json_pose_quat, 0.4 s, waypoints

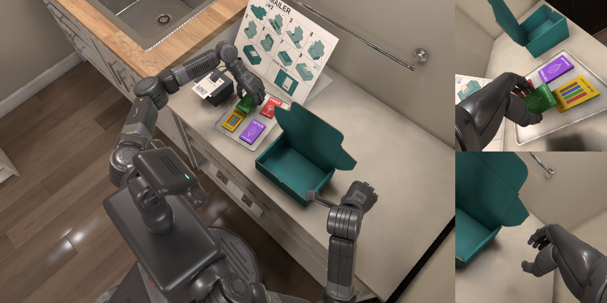R 500 -226 954, 17 4 -98, 96 22 18, 40, tips 15 19 124, 21 75 126, 3 74 125, -13 75 121, -28 77 109. L 555 312 840, -3 0 -100, -26 97 1, 53, tips 15 -11 125, 21 -79 126, 4 -79 126, -13 -77 121, -27 -75 109. Base. Camera 65 -318 1979, 22 40 -89, 78 -63 -9
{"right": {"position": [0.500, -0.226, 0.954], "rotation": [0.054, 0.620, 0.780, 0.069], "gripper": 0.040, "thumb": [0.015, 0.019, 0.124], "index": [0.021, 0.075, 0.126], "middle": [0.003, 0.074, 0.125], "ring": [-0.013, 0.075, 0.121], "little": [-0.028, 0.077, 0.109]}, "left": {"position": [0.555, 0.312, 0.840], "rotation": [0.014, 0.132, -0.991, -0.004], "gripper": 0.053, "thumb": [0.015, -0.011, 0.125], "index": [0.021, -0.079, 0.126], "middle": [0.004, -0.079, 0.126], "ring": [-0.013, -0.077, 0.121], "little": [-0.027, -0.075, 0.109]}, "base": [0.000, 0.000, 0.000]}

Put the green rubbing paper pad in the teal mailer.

{"right": {"gripper": 0.041, "little": [-0.027, 0.077, 0.110]}, "left": {"position": [0.477, 0.235, 0.902], "rotation": [0.050, 0.348, -0.936, -0.016], "gripper": 0.038, "thumb": [0.016, -0.026, 0.123], "index": [0.020, -0.069, 0.124], "middle": [0.004, -0.074, 0.125], "ring": [-0.013, -0.076, 0.121]}}
